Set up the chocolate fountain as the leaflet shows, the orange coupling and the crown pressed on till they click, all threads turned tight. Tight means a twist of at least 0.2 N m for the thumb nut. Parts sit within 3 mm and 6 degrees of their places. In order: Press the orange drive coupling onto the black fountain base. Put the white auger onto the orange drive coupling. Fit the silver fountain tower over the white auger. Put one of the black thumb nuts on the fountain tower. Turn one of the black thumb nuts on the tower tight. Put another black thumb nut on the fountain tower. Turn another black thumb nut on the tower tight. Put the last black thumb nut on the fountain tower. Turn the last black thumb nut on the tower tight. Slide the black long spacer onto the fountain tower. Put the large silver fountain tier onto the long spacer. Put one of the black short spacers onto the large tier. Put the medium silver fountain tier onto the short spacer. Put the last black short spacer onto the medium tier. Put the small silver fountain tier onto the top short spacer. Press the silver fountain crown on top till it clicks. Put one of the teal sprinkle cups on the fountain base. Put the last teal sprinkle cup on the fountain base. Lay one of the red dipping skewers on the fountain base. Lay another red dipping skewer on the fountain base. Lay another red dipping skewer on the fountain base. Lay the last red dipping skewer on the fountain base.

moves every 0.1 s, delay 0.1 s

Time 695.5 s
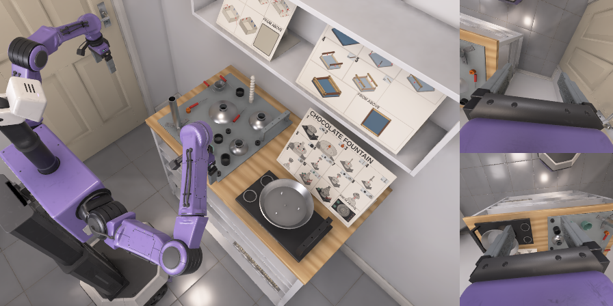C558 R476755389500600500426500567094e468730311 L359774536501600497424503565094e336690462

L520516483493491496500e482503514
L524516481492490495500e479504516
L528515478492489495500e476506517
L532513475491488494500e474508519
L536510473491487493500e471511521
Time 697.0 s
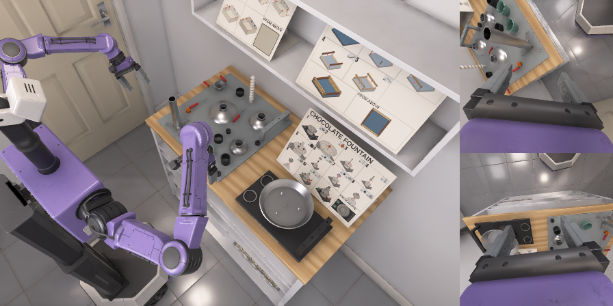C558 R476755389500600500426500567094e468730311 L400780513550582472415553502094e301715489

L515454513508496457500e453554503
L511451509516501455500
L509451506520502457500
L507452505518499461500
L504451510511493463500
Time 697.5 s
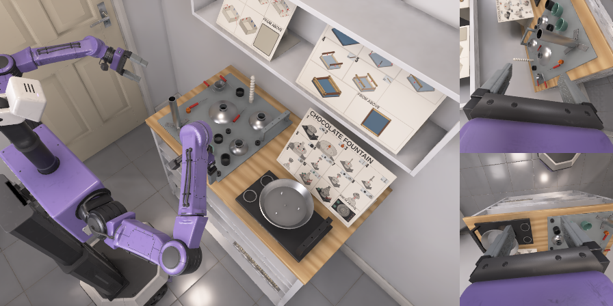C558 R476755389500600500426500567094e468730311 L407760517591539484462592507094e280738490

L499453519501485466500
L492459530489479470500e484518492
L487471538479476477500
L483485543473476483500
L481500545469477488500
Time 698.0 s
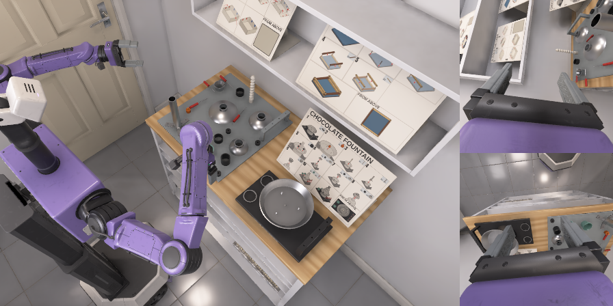C558 R476755389500600500426500567094e468730311 L406743526600499504501600500094e275744487

L478511543467479493500
L476522539465480497500
L472530535464482500500
L466539530463483503500
L456546526461484507500
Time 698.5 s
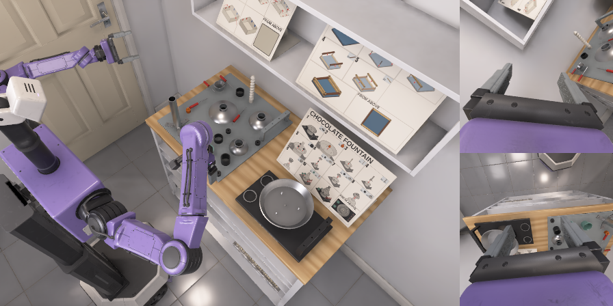C558 R476755389500600500426500567094e468730311 L397748543593499536518588457094e271749484

Re499500500 L441550521459485511500e475507477
L427547514460487514500e471505472
Re500500500 L416539507463488515500e468498465
L409527501467489515500e468495462
Re500500500 L410516493472490514500e471490461
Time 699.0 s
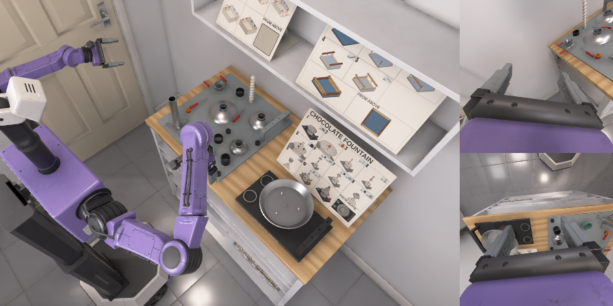C558 R476755389500600500426500567094e468729311 L372767551581535547522556420094e260751474

L413507488476491514500e474487459
L418501482478492513500e478485461
L424494477480493512500e481482461
L431489472482494511500e485480463
L439484469484495510500e489480467
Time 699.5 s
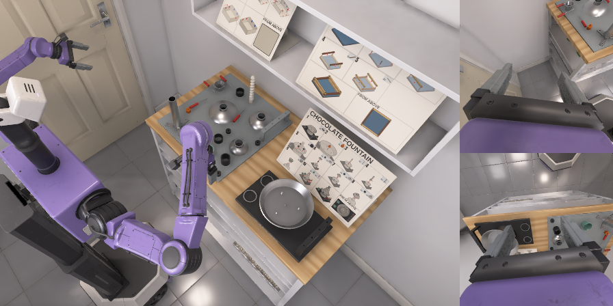C558 R476755389500600500426500567094e468729311 L336770545566564538526528408094e250746458

L447481467485496509500e492479469
L455480467486497507500e494480471
L463480468487498506500e497480476
L470480470489498505500e498482477
L475481473491498505500e500483481
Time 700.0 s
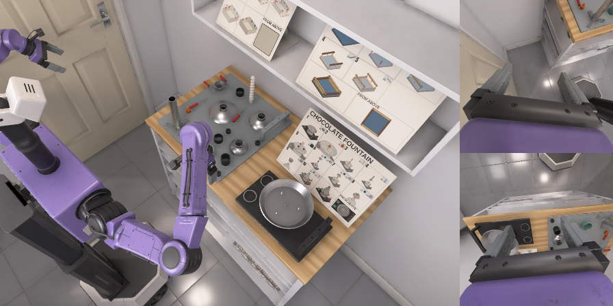C558 R476755389500600500426500567094e468729311 L314763531556578526529511405094e246738444

L480482476492498504500e500486483
L485484480493499504500e501487487
L489488484495499503500e501490491
L492491489496500502500e501492493
L495495493
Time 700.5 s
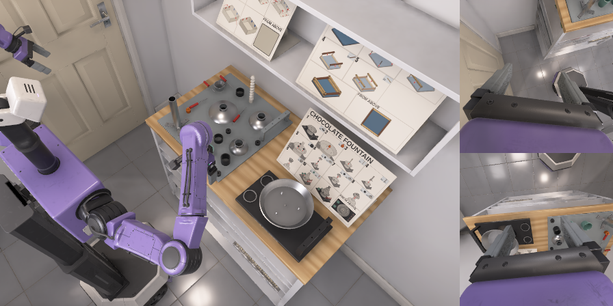C558 R476755389500600500426500567094e468729311 L306755520551584518530502405094e246731436

hold
L499499499
hold
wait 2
R498501501500499502500
R495502502500497505500
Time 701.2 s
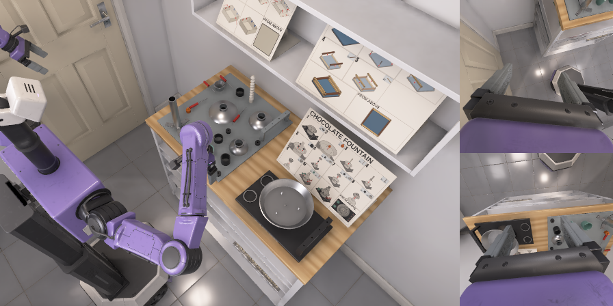C558 R476755389500600500426500567094e468730311 L305754519551585516530500405094e246731436

R490505504500495509500
R486506506500493513500
R481507508500492518500e501494506
R477507510501490522500e501492507
R473506513503490527500e501490509
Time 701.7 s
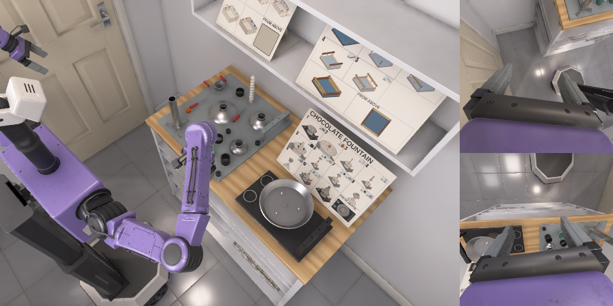C558 R470757391480598499421484560094e468728313 L305754519551585516530500405094e246731436

R471503516505489530500e501490510
R472498520508491533500e501489512
R474493525512493535500e501488513
R479487531517496537500e502489515
R487482538521501537500e502488516
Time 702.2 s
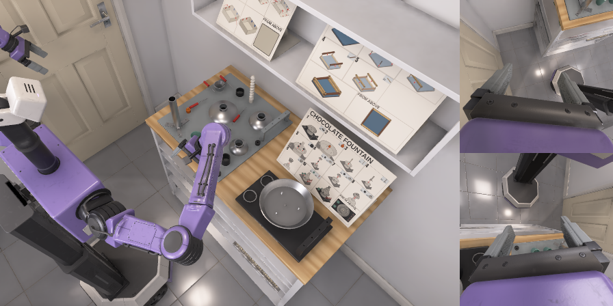C558 R459757399441581503429447547094e469724317 L305754519551585516530500405094e246731436

R499478545526507536500e501488517
R513473552530514533500e500487517
R530469559534522529500e500488518
R550464565537531523500e500489517
R571459569538541518500e500490516
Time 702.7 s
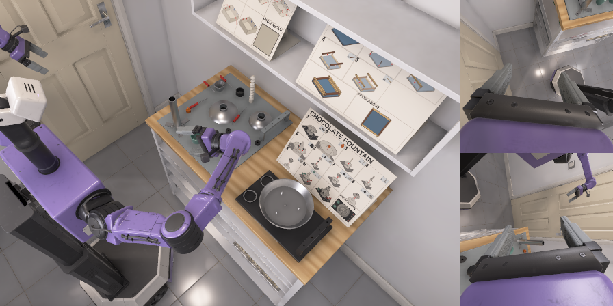C558 R464745422416531544475405519094e469718326 L305754519551585516530500405094e246731436

R588455567536549514500e500493514
R596454560531553513500e500496510
R596456549524553513500e501500505
R590460538517550516500e502503501
R583468528510546520500e503506497
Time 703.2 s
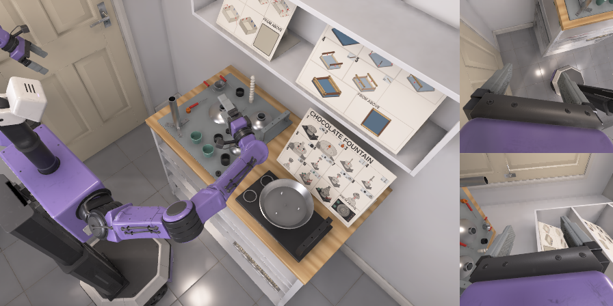C558 R501726447464489593496401486094e469716331 L305754519551585516530500405094e246731436

R575477518505542524500e503508495
R569489510501539526500e503509493
R562501503497535528500e503509493
R554512498493532530500e503509493
R546523492490528532500e503510493
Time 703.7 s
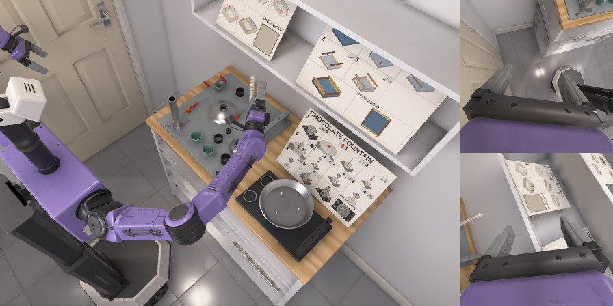C558 R527721452518484597520404481094e470719330 L305754519551585516530500405094e246730436

R538531486487524532500e503510493
R531536480485520533500e502509493
R526538474484517533500e502508493
R521537470484513533500e501506494
R515535466485510533500
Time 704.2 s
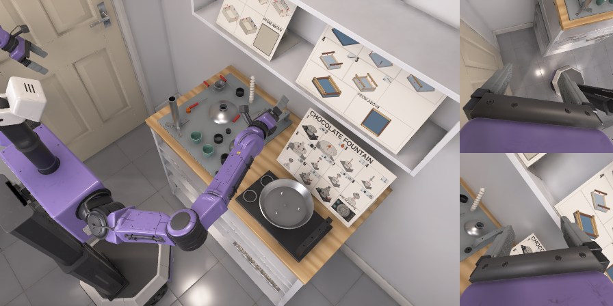C558 R543736444548523584560421487094e472723326 L305754519551585516530500405094e246730436

R509531464486507533500
R502526463489504532500
R496518464491500531500
R491512467495497530500
R487504470497495528500
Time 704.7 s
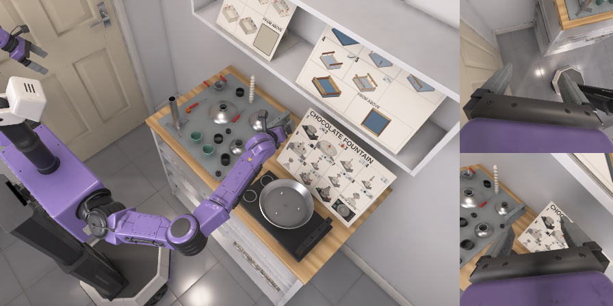C558 R545746430536554576587451494094e472725324 L305754519551585516530500405094e246730436

R484498473500493526500
R482493477502492523500e498500496
R482489480504492520500e498499496
R483486483505492517500
R484485485506492515500
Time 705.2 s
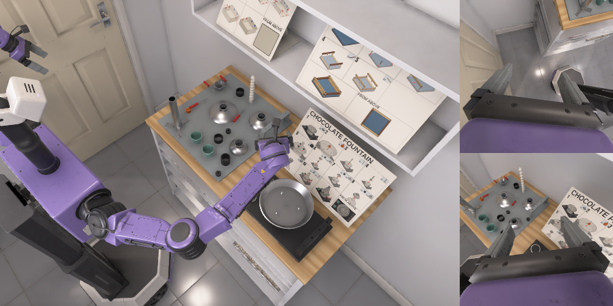C558 R537744419506560580599486504094e471726321 L305754519551585516530500405094e246730436

R486486487506492512500
R489487489505493510500
R491489492504495507500
R494492494503497505500
R496495497
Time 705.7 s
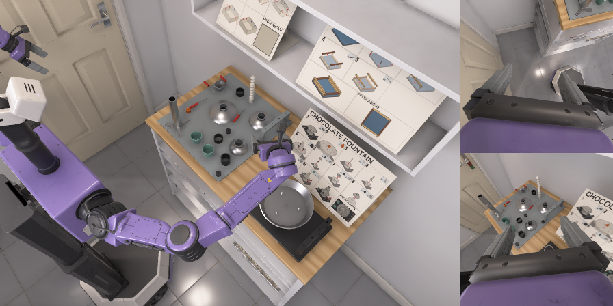C558 R533739415491554584599499512094e471727321 L305754519551585516530500405094e246730436

R499498498501499501500
R500499500
hold
hold
hold
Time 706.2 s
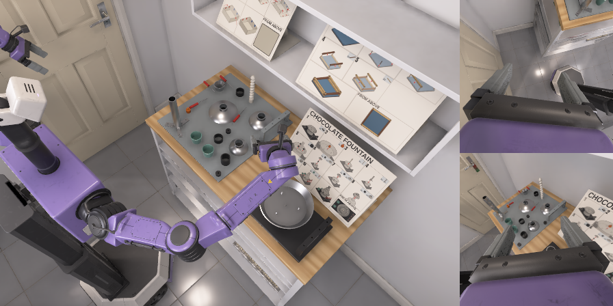C558 R532738414489553584599500513094e471727320 L305754519551585516530500405094e246730436

hold
B500500497
B500500491
B500500482
B500500473
R500500498 B500500466
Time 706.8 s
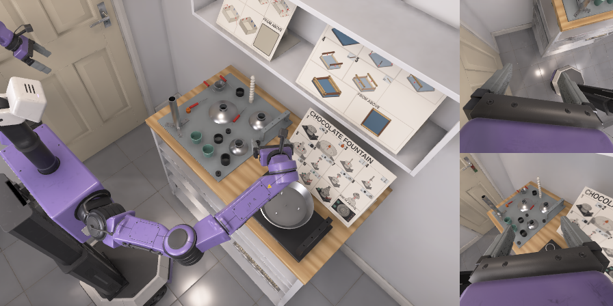C558 R533738409492553584600500510094e470727318 L309754521551585514527500404094e248730438

L502500499 B500500459
R500500498 B500500453
L501500500 B500500446
B500500439
R500501499 B500500433
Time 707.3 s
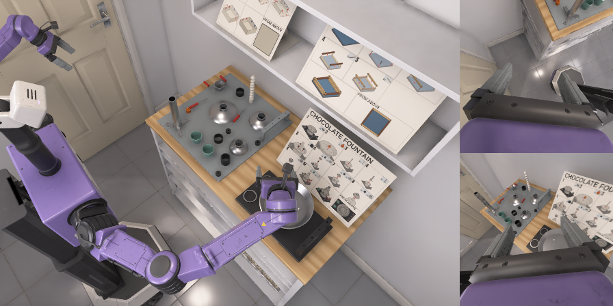C558 R536738378505553585600500494094e460727300 L334754525553585506511500401094e258731452

L501499500 B500500428
R500500498 B500500425
B500500420
B500500417
L500500499 B500500414
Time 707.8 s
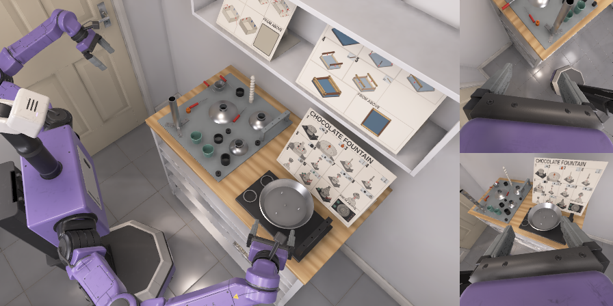C558 R531738328527553580595500468094e438727274 L375754524553585492484500401094e282730473

L500500499 B500500412
B500500410
L500500500 B500500410
B500500411
B500500411
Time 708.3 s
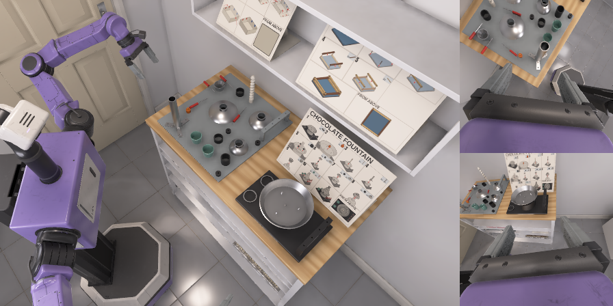C558 R505738269553553566578500438094e396727248 L424754506547585474452500412094e323731491

B500500412
B500500415
B500500418
B500500422
B500500426
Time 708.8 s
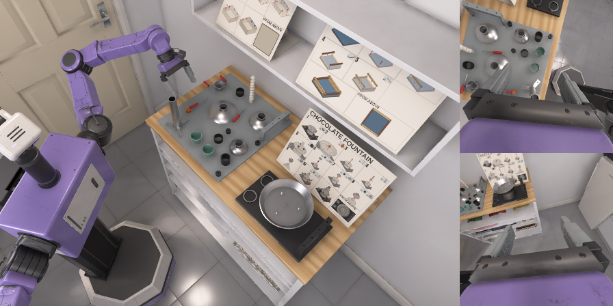C558 R468738228570553548556500417094e357727240 L460754478537585462428500430094e359731493

B500500431
L499500501 B500500436
B500500442
R501500501 B500500449
B500500456
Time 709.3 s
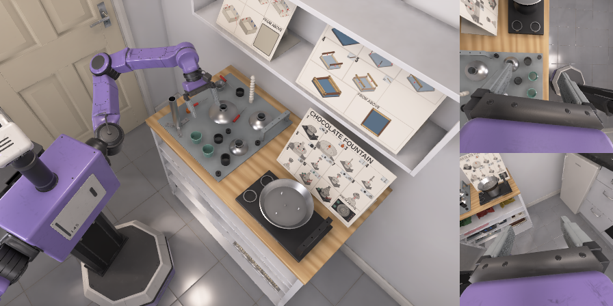C558 R436738207578553533539500408094e333727241 L479754453529585455416500446094e381731489

L500500501 B500500463
B500500470
R501500501 B500500477
L500500501 B500500485
R502500501 L499500502
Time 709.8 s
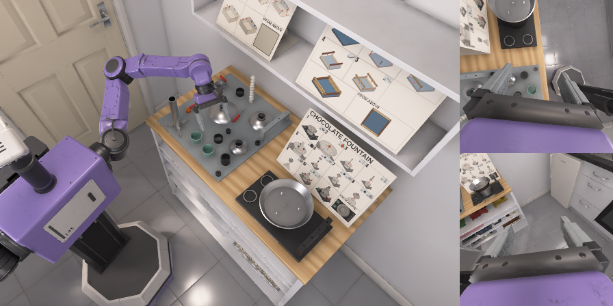C558 R417738198582553523527500404094e315727244 L488754438523585452410500457094e397731484

B503500504
B510500515
B518501528
R504501499 L503501499 B526501539
R505502499 B533502549
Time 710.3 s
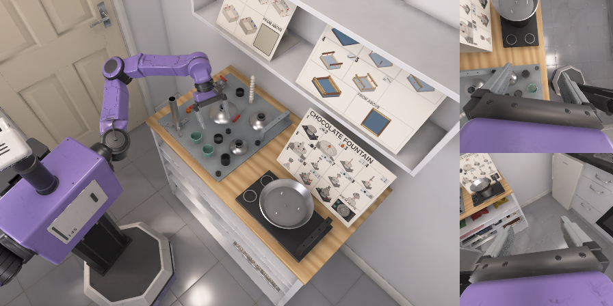C558 R429738200581553527532500405094e323727241 L487754443526585453412500452094e395731484

R504501500 L502501500 B539502557
L501501501 B544503567
R502500501 L500501502500499500500 B549503573
B552504579
R503500501 B555504581
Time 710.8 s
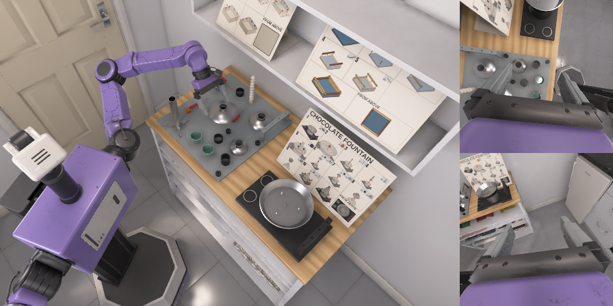C558 R493738214571553547555500417094e382727228 L487754464537585462428500431094e386731480

B556505584
B556504583
B554504582
B552504577
B549504573
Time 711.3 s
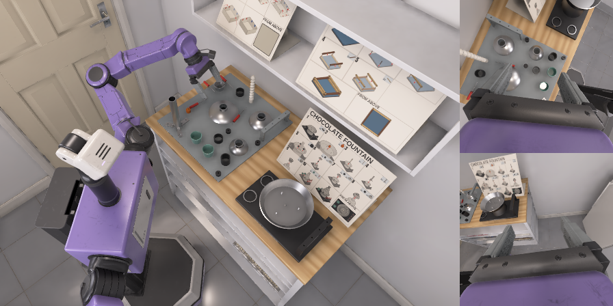C558 R553738246556553564575500434094e435727229 L481754486546585473449500414094e380731476

B544503565
B539503556
R497499499 B532502548
L498499499 B525502537
L499499499 B517501525
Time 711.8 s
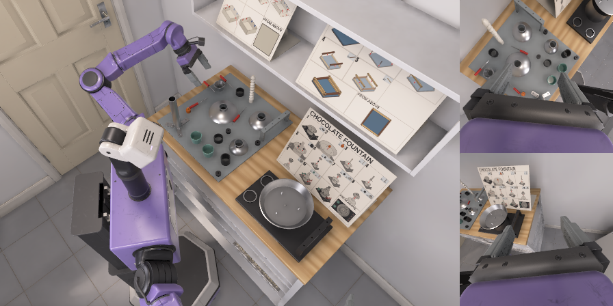C558 R595738285540553575588500452094e490727244 L472754503550585484469500405094e375731469

R497498497 B510501514
R497499496 L500499498500501500500
hold
L499499499
hold
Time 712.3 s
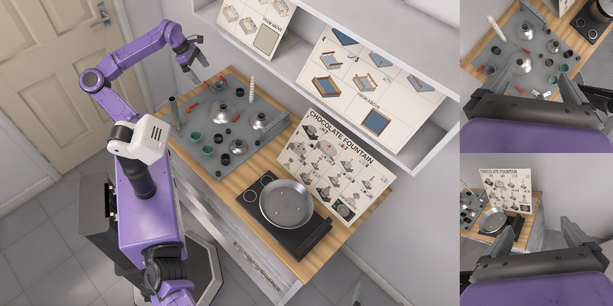C558 R598738288539553575589500454094e494727246 L471754504551585484470500405094e376731469

hold
hold
hold
hold
hold
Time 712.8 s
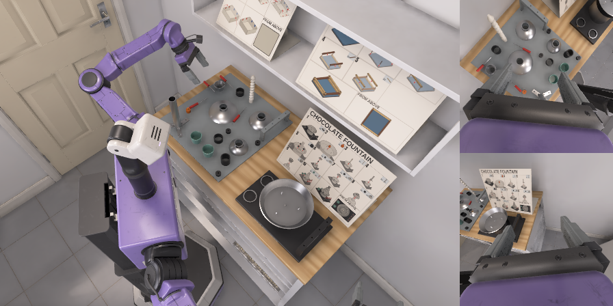C558 R598738289539553576589500454094e495727246 L471754504551585484470500404094e375731469

hold
hold
L499502500500506501460 B500500500
L498506500501513503460
L495518504502520505460
L491531509503524506485
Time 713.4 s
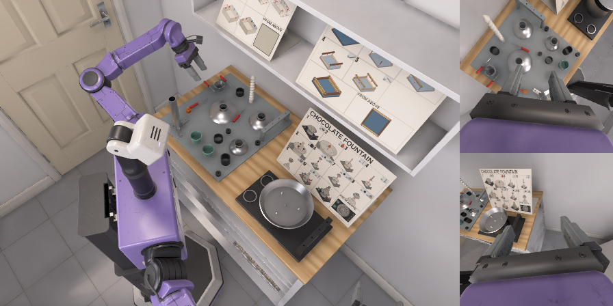C558 R598738289539553576589500454094e495727246 L470755504548586481463500407054e376730470

L487549514504526507500e512496510
L482561519505528507500e512496510
L479570521506530507500e513498511
L476572522506531506500e514502513
L474572521506533505500e515505514
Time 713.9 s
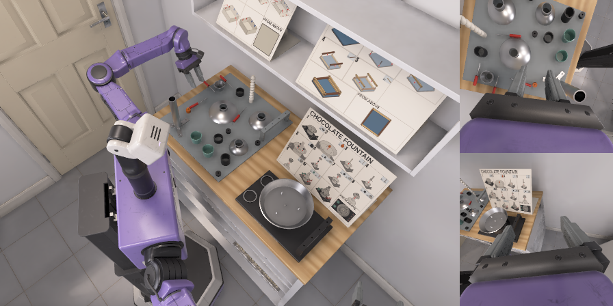C558 R598738289539553576589500454094e495727246 L464777511530591471429500429039e381729474

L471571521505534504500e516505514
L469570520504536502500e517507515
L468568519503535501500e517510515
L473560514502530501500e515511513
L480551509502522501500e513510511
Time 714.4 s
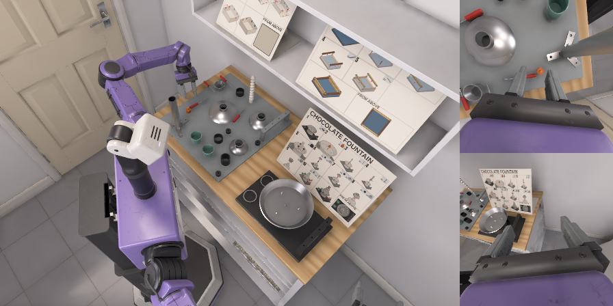C558 R598738289539553576589500454094e495727246 L450810520509593465403500476039e389733482

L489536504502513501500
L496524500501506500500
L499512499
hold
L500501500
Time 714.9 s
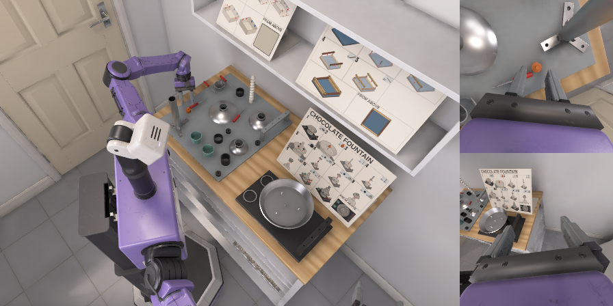C558 R598738289539553576589500454094e495727246 L448820520504594466401500487039e391735484

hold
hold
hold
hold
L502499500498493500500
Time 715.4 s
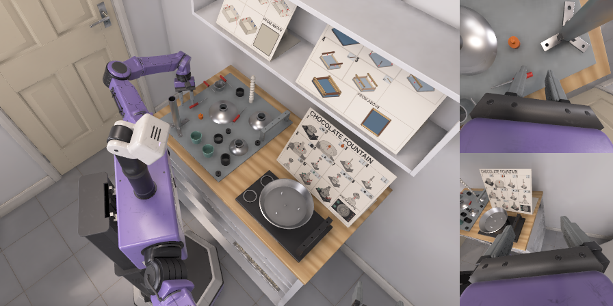C558 R598738289539553576589500454094e495727246 L448820520504594466401500487039e391736484

L504497499496487499500
L508495498493486498500
L512492496491488497500
L518489492490486497500
L521489489490482497500
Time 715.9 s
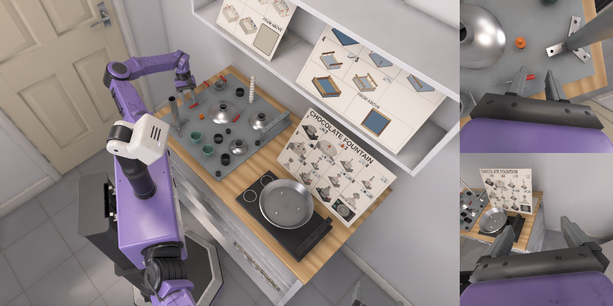C558 R598738289539553576589500454094e495727246 L450818520512591460404500472039e391737484

L519496487493483498500
L514505488495487498500
L508511492
L504512495499497499500
L502509497
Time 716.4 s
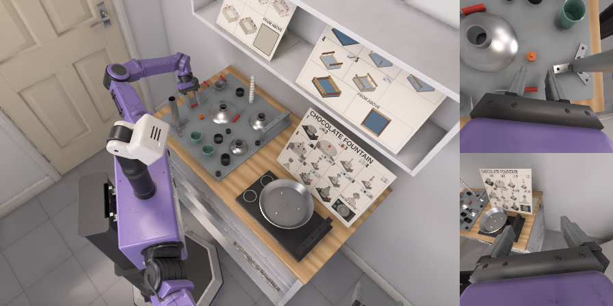C558 R598738289539553576589500454094e495727246 L457819515523587455411500454039e390739484

hold
hold
hold
L503497500501503500500
L507493499501507500500e508496504
L514487496500511500500e511499506
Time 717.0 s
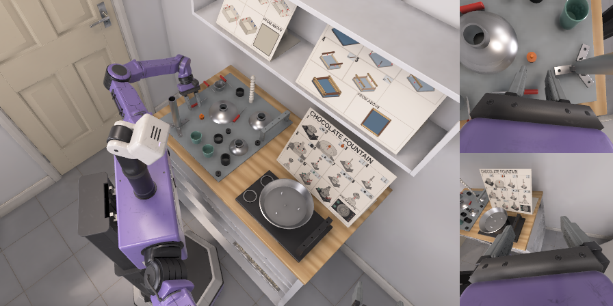C558 R598738289539553576589500454094e495727246 L457820515523587455411500454039e391740484

L518484494499512500500e513500507
L516491493499511500500e513502507
L511502493500508500500e509503505
L505512494
L502515495500502500500
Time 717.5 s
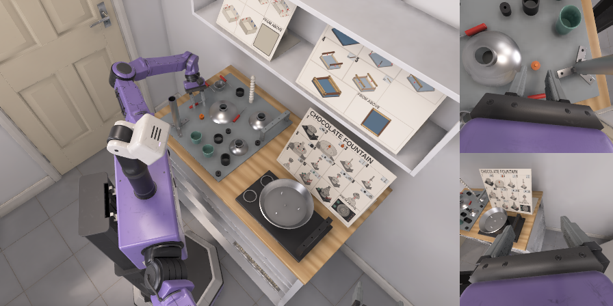C558 R598738289539553576589500454094e495727246 L463816513516587452405500468039e395739487

L501511497
hold
hold
hold
L502512493
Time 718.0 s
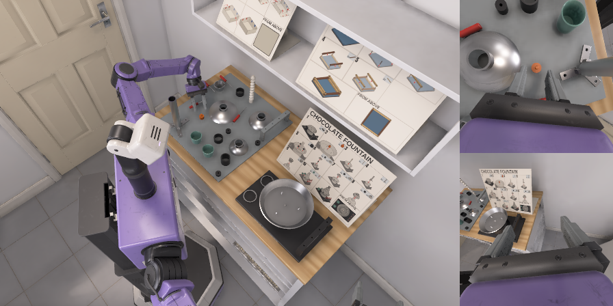C558 R598738289539553576589500454094e495727246 L464820511515587452405500470039e396741488

L504523488
L505528485
L504522488
L502513493
hold
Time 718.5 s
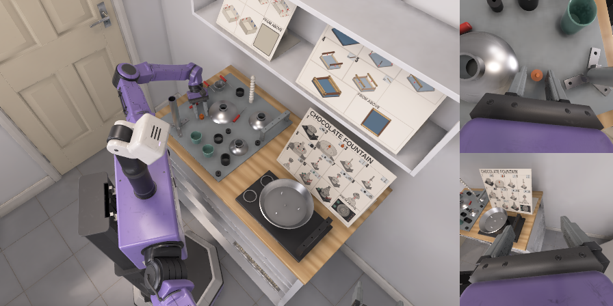C558 R598738289539553576589500454094e495727246 L465829507515586452405500470039e397743488

hold
L500500500500499500461
L500500500
hold
hold
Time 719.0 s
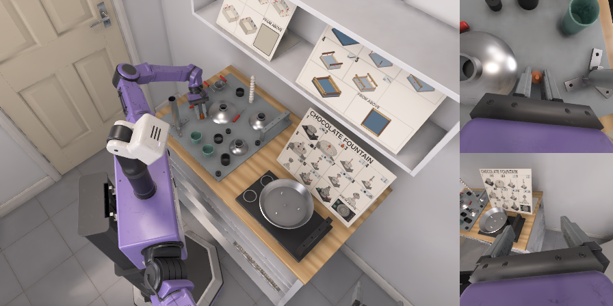C558 R598738289539553576589500454094e495727246 L465829507515586452405500469023e398743488

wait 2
L500490499
L503480496
L511472485
L521472470e494492496
L533475453e500495499
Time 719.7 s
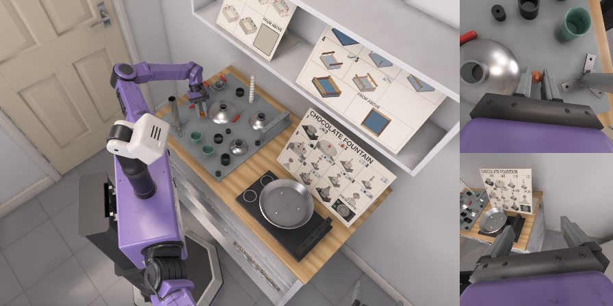C558 R598738289539553576589500454094e495727246 L468822503515587453405500469023e395741487

L542479441e505498502
L548481433
L549482431
L549483430
L550483430500500499500
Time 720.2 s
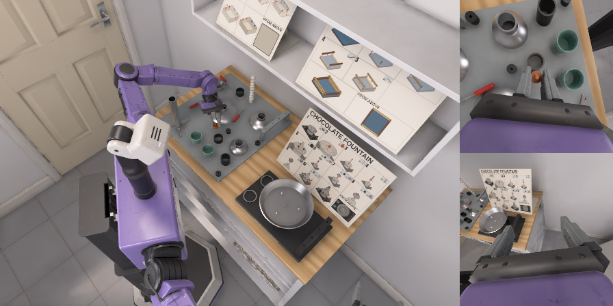C558 R598738289539553576589500454094e495727246 L485815479515587453405499469023e398742488

L550484430
L550483430
L550483430
L550483430
L550483430
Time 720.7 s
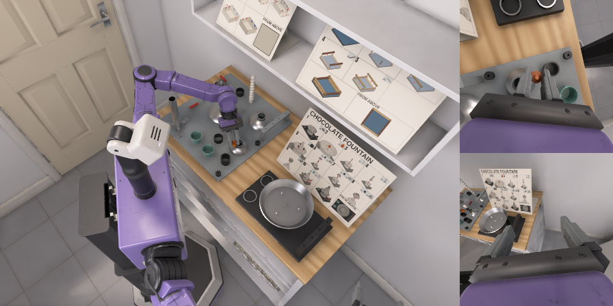C558 R598738289539553575589500454094e495727246 L509807447514587453405499470023e420752495

L550483430e574523496
L550483429
L550484429
L550484429
L550484430
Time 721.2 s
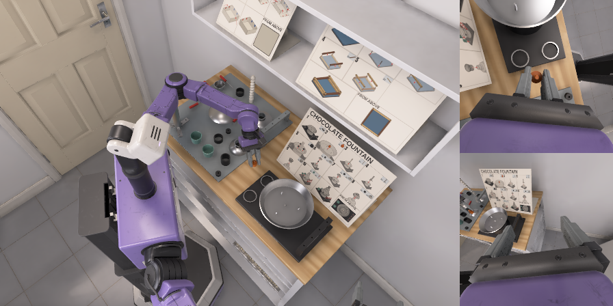C558 R598738289539553575589500454094e495727246 L528801421514587453405499470023e445759493

L550484430
L550484430e569500453
L548486433e562499449
L544490438
L534498453
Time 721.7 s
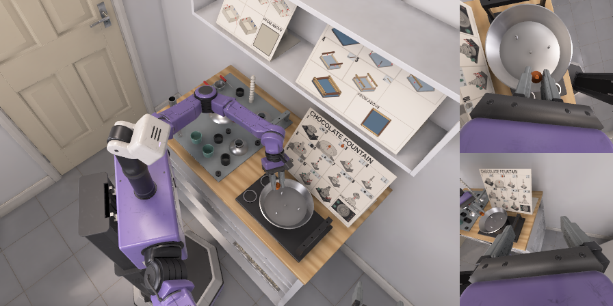C558 R598738289539553575589500454094e495727246 L550794390514587453405499470023e481759471

L523507468
L512515485
L505519495
L502520500
L500519501
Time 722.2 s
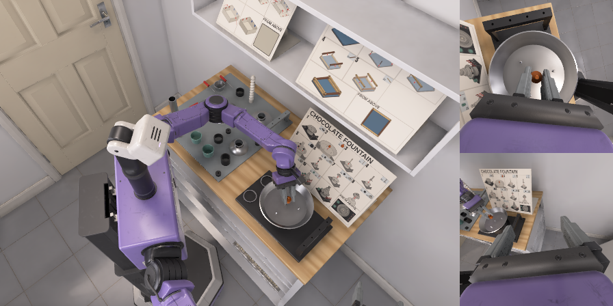C558 R598738289539553576589500454094e495727246 L556798382515587453405500469023e486761464

L500518500
L500515500
L500510500
hold
hold
